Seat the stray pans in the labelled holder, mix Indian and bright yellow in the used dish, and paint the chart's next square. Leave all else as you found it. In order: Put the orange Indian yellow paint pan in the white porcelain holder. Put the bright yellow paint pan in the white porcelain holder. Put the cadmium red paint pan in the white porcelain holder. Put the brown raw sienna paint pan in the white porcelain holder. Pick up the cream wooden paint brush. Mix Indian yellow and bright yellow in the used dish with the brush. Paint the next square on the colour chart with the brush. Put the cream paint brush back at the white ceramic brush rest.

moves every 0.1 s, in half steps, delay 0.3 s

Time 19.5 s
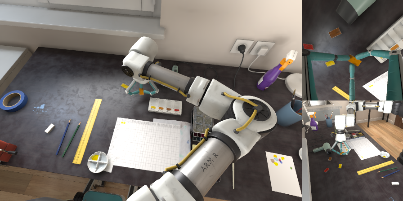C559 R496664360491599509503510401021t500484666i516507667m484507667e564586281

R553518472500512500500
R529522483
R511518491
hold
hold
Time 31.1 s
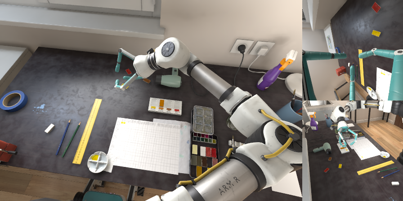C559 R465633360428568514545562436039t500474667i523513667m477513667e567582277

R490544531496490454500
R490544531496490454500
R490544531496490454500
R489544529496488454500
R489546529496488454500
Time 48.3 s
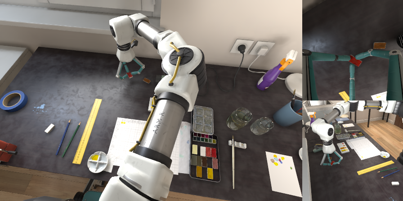C559 R476662388500600501546501411019t500486665i515507667m484508667e526570315

R609490421505534497500
R609496421507534496500e594484415
R609498421507534496500e588488412
R609498421506534494500e581492409
R608498424504534495500e574498409
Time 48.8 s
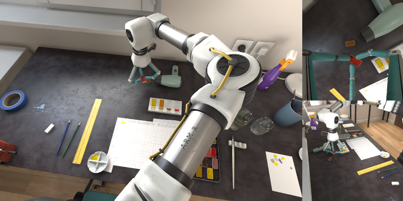C559 R498657373503600506527505404019t500486665i515507667m484508667e548564299

R608498424503534494500
R608500424505534493500
R600510429503530494500
R586526437504526495500
R562538455501518497500
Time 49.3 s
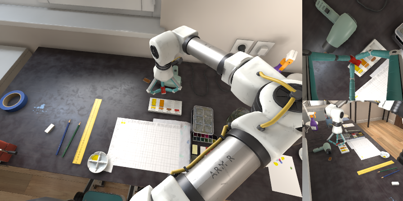C559 R522657357508599510502510400019t500486665i515507667m484508667e565563278

R535544473
R515540487
R503536494
R501524497
R497512499
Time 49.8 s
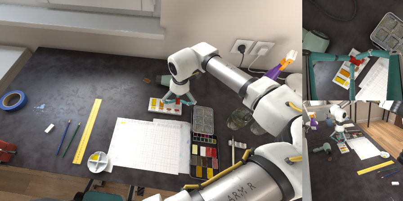C559 R536665348511599510490511401019t500486665i515507667m484508667e571568267

R497504499502500499500
hold
hold
hold
hold
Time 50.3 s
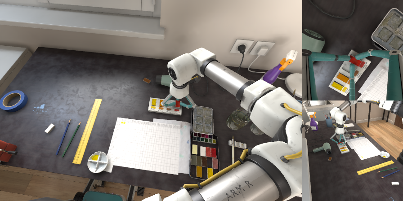C559 R536668348512599510489511401019t500486665i515507667m484508667e571569268

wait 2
R496498498498500501500
R498502497496500500500
R498504497
R498504497e497498506
R496502498
R494498497
R493498495502500503500
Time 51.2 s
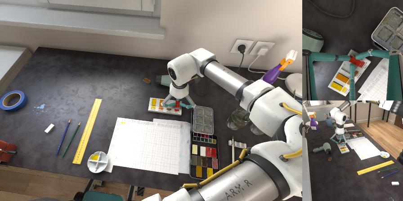C559 R536669347512599508490509401019t500486665i515507667m484508667e571569268

R494500494502500508500i495499498
R497500495499500514500
R498502497496500516500
R500502500492500514500
R500504500488500511500
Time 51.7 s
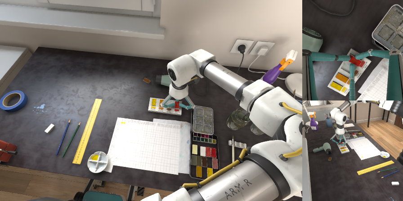C559 R535670347509599509489510401019t500486666i516507667m484507667e572570267

hold
hold
Rm505499499
hold
hold
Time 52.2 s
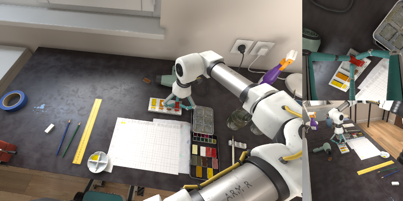C559 R535670347500600503488503401019t500487665i516508667m484507666e572571268

R497500499
R498500501499502498500
R498498501499504498500
R499500503
R501500502500504500500
R502500503500504500500
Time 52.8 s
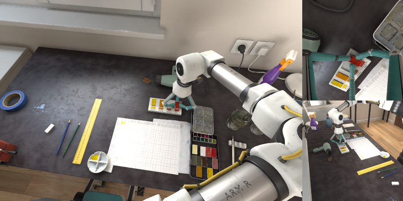C559 R535670347500600502488502401019t500487665i516508667m484507666e571571268

hold
hold
R497500499
hold
hold
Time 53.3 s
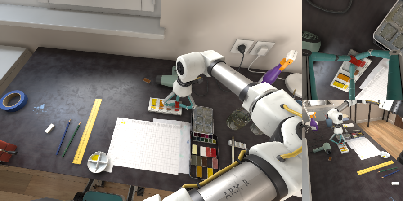C559 R535671347500600502485502401019t500487665i515508667m484507667e571571268

hold
hold
Rt500498501i497500499m503500498
Rt500495502i500501500m500502499
Rt500492503i502503501m498503500
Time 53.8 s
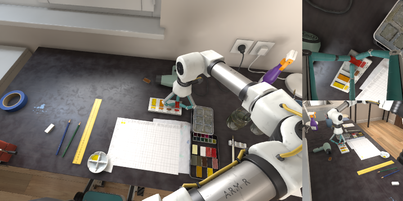C559 R535671347500600502485502401019t500487665i515508667m484507667e571571268

Ri503503501
Rm498502501
hold
R499496498
R499494498
R497480499
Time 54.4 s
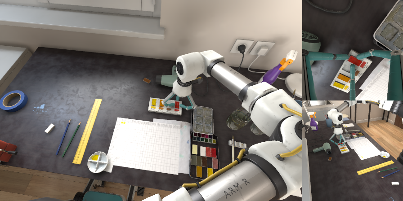C559 R535671347500600502485502401029t500479668i518510667m482511667e571571269

R495464503500498500500t500497500i502501500m498501500
R485446511500494500500t500495500i505503500m495502500
R475434521497488499500
R462434534497476499500e476470539
R452442544497466499500m499501500
R446462547497458499500
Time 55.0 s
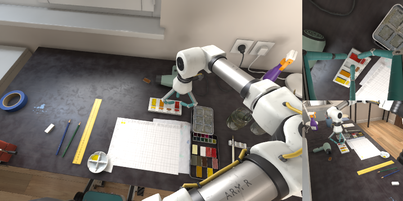C559 R534663349500600502488502401038t500475668i522513668m478512668e571569269

R445476548500454500500
R446490547500454500500
R448494546502454499500
R448496546500454500500
R450498545500454500500
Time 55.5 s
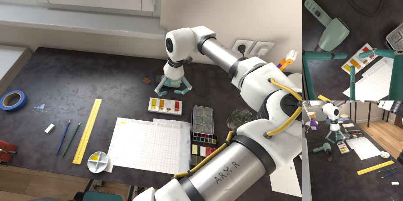C559 R523655359500600500518500402040t500474668i523513668m477513668e563565281

R451498547500454500500
R448498546502456499500
R448496546503456501500
R448496546503454501500
R449498548503454501500
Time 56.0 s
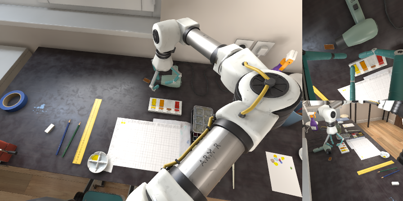C559 R512655370500600500550500414040t500474668i523513668m477513668e554565293

R447502549502454499500
R446516547500458500500e444516551
R448532546500462500500
R460546535502472499500
R474554522502484499500
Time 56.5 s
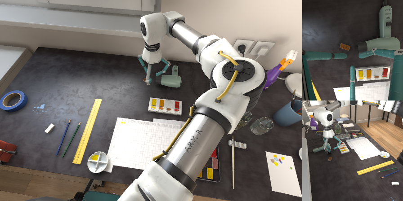C559 R501656380500600500576500435040t500474668i523513668m477513668e544567303

R487548510
R495540503
R496524500
R497512499
hold
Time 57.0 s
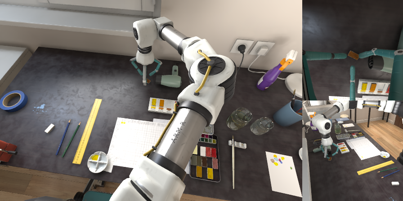C559 R496667385500600500584500445040t500474668i523513668m477513668e537573309

R499500498
hold
hold
hold
R499504498500498500500
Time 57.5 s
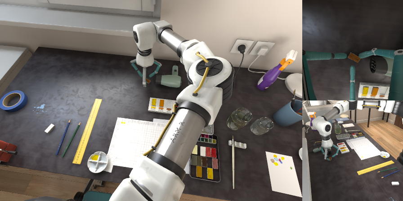C559 R496669386500600500584500445040t500474668i523513668m477513668e537574309

R499512498
R497520499
R497522499
hold
R499506498
hold
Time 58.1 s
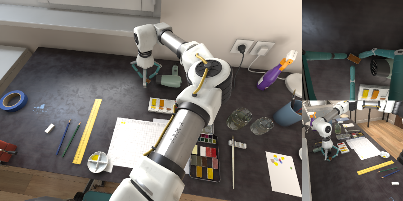C559 R496672386500600500584500446040t500474668i523513668m477513668e537576309

Rt500503500i497498500m503498500
Rt500509500i493496500m507496500
Rt500505500i491494500m509495500
Rt500505500i495497500m504497500
Rt500501499i499500499m501500499
Rt500505498i497499498m503499498
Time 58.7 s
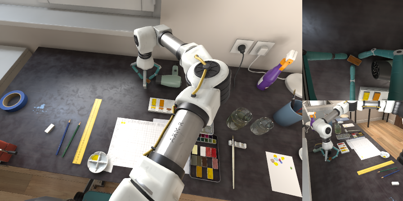C559 R496673386500600500584500446029t500480668i519511668m482511668e537576309

Rt500505497i496498497m505498497
hold
Rt500502499i495498498m505497498
Rt500501500
hold
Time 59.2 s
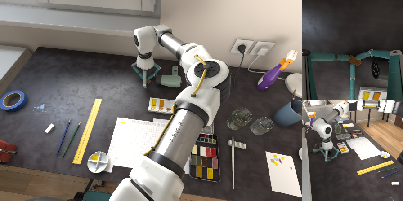C559 R496673386500600500584500446021t500485666i516509667m485509667e537576309

hold
R499482498m505499498
R499462498
R500438496500502500500
R503424489500506500500
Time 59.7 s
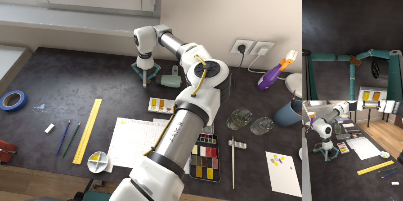C559 R496673386500600500584500446020t500486665i516508667m485508667e537576309

R519424473502516499500
R532434456503530501500
R542454445504540500500
R543472443504546500500e555474447
R540488445506546499500
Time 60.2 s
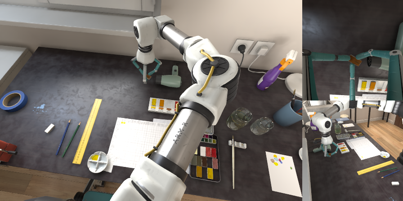C559 R498660383500600501581500441020t500486666i516508667m485508667e542569304

R537494448506548499500t500502499
R536496449506548499500i496498498
R537498448506548499500
R537498448506548499500
R537498448505548497500
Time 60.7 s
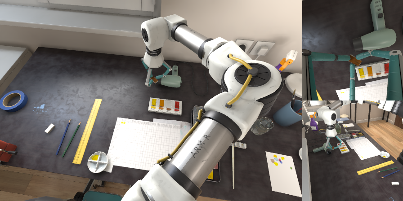C559 R507656372501600506557504418020t500486666i516508667m485508667e554564293

R536496449505548497500i495499498
R537498448504546495500
R536500447504546495500
R537504448504546495500t500501500e528500456
R537518448504544495500e526500457
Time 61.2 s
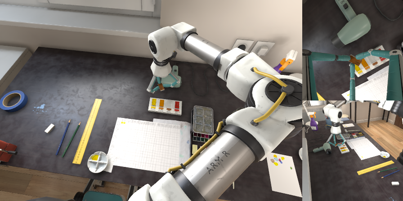C559 R516656362505599509524508403020t500486665i516508667m485508667e562563282

R535532452503540498500
R527542463502528499500
R517546477
R506542487499506498500
R501536495
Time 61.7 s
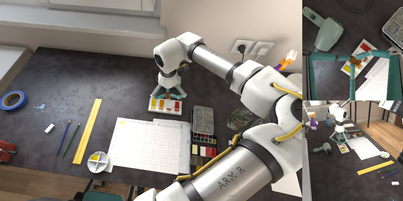C559 R525659351511599510492511401020t500486666i516508667m485508667e567564274

R498522497t500501499
R499512498
hold
hold
hold
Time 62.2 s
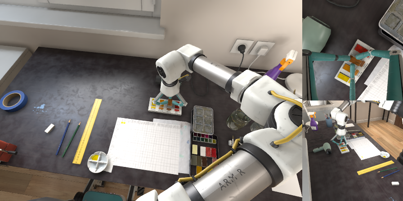C559 R527668349512599509488511401020t500486666i516508667m485508667e568566274

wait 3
Ri495500498
hold
hold
R496500498
R496502498498502501500
R496504498
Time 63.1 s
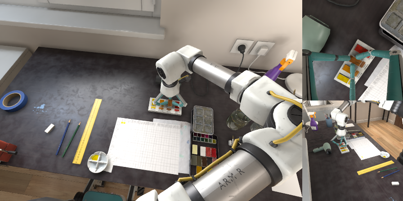C559 R527668349512599509488511401020t500486665i516508667m485508667e568567274

R497504499
R496502498
R493500495
R493500495499498503500
R494500494500498507500
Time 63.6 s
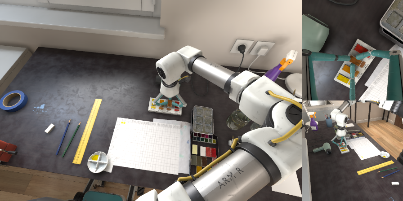C559 R527669349511599508487510401020t500486665i516508667m485508667e567567275

R498500497499498514500t500501500i494499498
R498502497498500517500
R499502498493500516500
R497502499490500510500
R497500499490500506500
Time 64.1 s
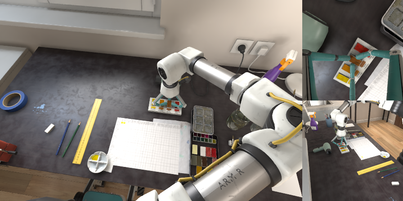C559 R526670349506599508487509401020t500486666i516508667m485508667e569569272

R497498499
hold
Ri494500498
Rt500501500i495500498m504500498
Rt500499500i497500499m503500499
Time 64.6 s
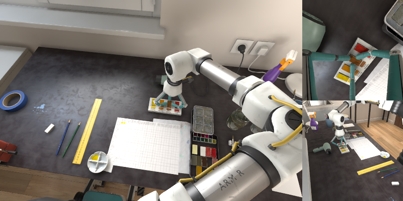C559 R525671348500600502487502401020t500486666i516508667m485508667e569570274

Rt500499500i499500500m501500500
Ri501500500m499500500
Rt500499500i501501500m499501500
Rt500498500i502501500m498501500
Rt500497500i503502500m497502500
Rt500496501i501501500m498501500
Ri500501500m499501500
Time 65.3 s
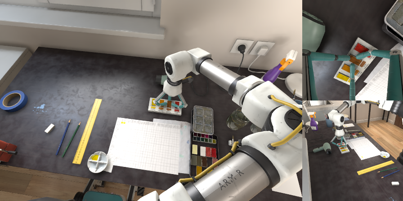C559 R525671348500600502487502401022t500485666i517509667m484509667e569570274

hold
hold
R499494498m499501500
R499480498
R500464496t500497500i502501500m497502500
R505446488t500494500i505503500m495503500
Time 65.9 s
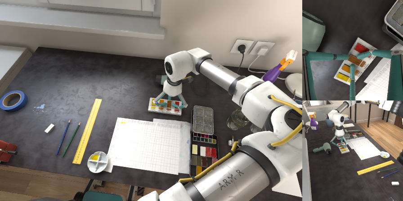C559 R525671348500600502487502401027t500481666i518510667m483510667e569570274

R514434476499498498500t500494501e511478471
R526420457497492499500i503502500
R538412441497484499500
R547422429497472499500
R552436426497462499500
